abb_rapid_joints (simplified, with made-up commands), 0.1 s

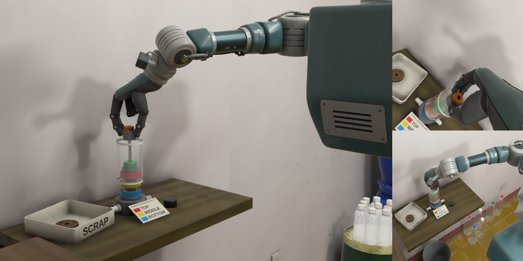R joints 95 19 -96 95 -121 66 -114, 591 92 192, 4 1 -100, 95 32 4, 22, tips 16 28 124, 24 66 125, 7 66 125, -10 43 56, -22 42 51. Torso joints 732. Base. Camera -334 798 412, 70 -69 -19, -70 -71 0
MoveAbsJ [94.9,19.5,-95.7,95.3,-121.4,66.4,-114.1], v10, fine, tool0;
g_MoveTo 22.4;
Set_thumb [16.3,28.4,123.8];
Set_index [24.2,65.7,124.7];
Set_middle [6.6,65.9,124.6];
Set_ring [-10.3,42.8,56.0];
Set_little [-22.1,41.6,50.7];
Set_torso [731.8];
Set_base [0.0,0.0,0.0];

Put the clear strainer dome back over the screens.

MoveAbsJ [94.7,19.5,-95.8,95.2,-121.7,66.2,-114.0], v10, fine, tool0;
g_MoveTo 7.7;
Set_thumb [18.3,48.3,117.7];
Set_index [22.7,56.2,122.3];
Set_middle [6.2,56.6,121.3];
Set_ring [-10.6,42.3,55.7];
Set_little [-21.6,41.8,51.4];
